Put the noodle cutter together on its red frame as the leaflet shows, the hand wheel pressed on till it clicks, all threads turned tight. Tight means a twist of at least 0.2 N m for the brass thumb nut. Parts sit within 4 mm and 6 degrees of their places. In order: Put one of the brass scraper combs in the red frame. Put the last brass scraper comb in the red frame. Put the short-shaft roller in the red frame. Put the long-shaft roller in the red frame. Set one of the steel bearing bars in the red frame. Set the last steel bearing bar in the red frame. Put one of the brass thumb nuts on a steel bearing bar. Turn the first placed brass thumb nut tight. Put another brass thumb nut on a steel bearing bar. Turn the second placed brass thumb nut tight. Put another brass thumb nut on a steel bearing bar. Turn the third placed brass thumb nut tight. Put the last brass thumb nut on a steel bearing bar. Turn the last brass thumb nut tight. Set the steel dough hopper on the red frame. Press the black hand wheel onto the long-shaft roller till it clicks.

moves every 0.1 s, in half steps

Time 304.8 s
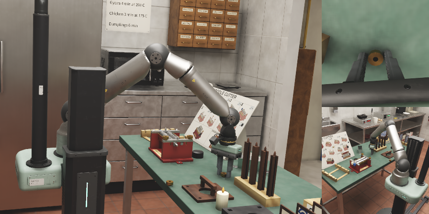C511 R571644649500600500425500566024e497532650

R500500500
hold
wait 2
R500486500
R500468500
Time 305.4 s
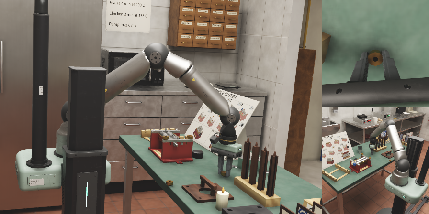C511 R571642649500600500425500566023e497531650

R499442502500496500500
R495424507500490500500
R485414526500472500500
R474416548500450500500
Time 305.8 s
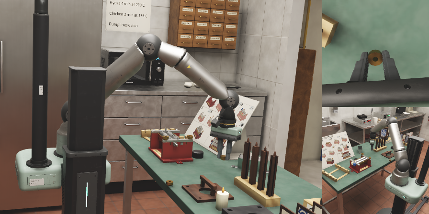C511 R568625653500600500415500553023e490524651

R463434567500430500500
R457454580500418500500
R455472583500414500500
R454480585502414501500e472480505
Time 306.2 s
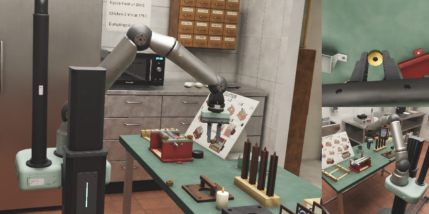C511 R560616668501600500400501501023e481516654

R454484585501414503500e478484504
R455484583500414500500e479486510
R454484587500414500500e480486511
R453484586500414500500
